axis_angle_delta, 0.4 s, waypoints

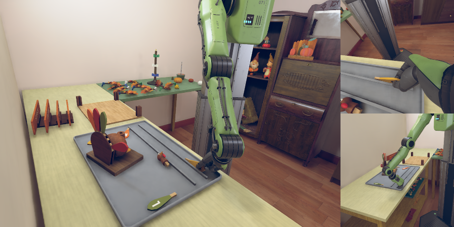R 379 -204 30, -35 -58 -73, -52 77 -37, 0, tips 15 38 124, 16 55 125, 7 44 67, -10 41 59. Base. Camera 998 -384 495, -92 7 -37, 5 100 6

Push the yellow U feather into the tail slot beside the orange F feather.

position: -0.2 0.0 1.6; rotation: -0.72 -0.33 0.61 0.2; thumb: 0.2 2.0 -0.8; index: 0.4 -2.1 -0.9; middle: 0.0 0.0 -0.4; ring: 0.0 0.1 -0.2
base: 0.0 0.0 0.0
